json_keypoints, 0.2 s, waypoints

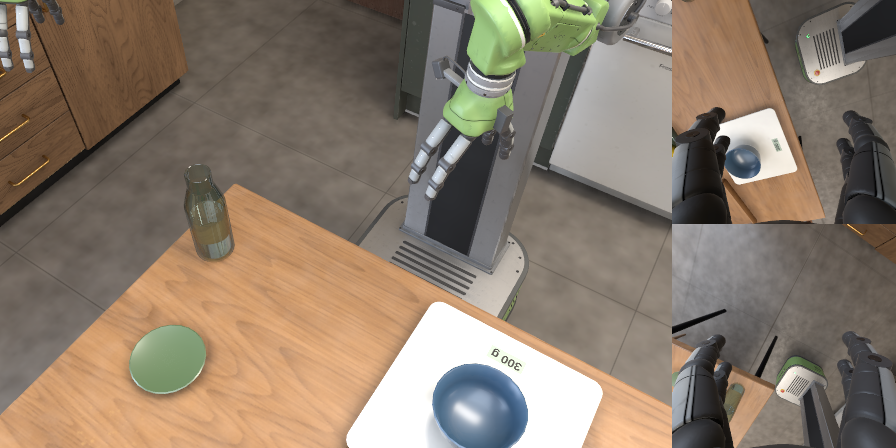R 501 -644 283, 6 -2 -100, -87 -50 -4, 126, tips 18 -74 147, 18 74 147, -18 74 147, -18 -74 147. L 368 125 285, 3 -7 -100, -93 36 -5, 126, tips 18 74 147, 18 -74 147, -18 -74 147, -18 74 147. Camera 1019 326 960, -53 -34 -78, -54 84 0
{"right": {"points": [493.4, -642.4, 402.3, 563.9, -608.2, 285.7, 437.1, -680.5, 279.3], "thumb": [18.4, -73.8, 146.7], "index": [18.4, 73.6, 146.7], "middle": [-18.4, 73.6, 146.7], "ring": [-18.4, -73.6, 146.7]}, "left": {"points": [364.5, 132.3, 404.5, 299.7, 150.5, 281.2, 436.1, 98.6, 288.4], "thumb": [18.4, 74.0, 146.6], "index": [18.4, -74.1, 146.5], "middle": [-18.4, -74.1, 146.5], "ring": [-18.4, 74.1, 146.5]}}

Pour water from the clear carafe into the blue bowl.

{"right": {"points": [493.7, -642.0, 401.9, 564.2, -607.7, 285.3, 437.4, -680.1, 278.9]}, "left": {"points": [364.6, 133.0, 404.2, 299.7, 151.1, 280.9, 436.1, 99.2, 288.1]}}
